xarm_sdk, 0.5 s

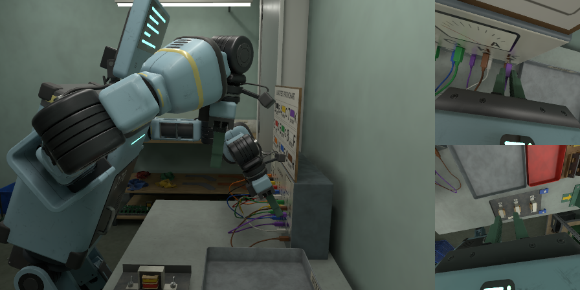R 395 -343 350, -12 1 -99, -1 -100 0, 25. L 573 -92 136, 50 -3 -87, -2 -100 2, 11. Base. Camera 399 -988 508, 0 98 -19, 100 0 0
right.set_servo_cartesian([394.9, -343.3, 349.8, -179.8, 6.7, -0.6])
right.set_gripper_position(191)
left.set_servo_cartesian([572.7, -92.3, 136.0, 178.7, -29.8, -0.6])
left.set_gripper_position(83)
base.move(0.0, 0.0, 0.0)

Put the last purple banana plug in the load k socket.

right.set_servo_cartesian([395.7, -343.7, 349.6, -179.8, 6.7, -0.6])
left.set_servo_cartesian([592.5, -92.9, 134.2, 178.6, -29.9, -0.7])
left.set_gripper_position(0)
base.move(-0.1, 0.0, 0.0)
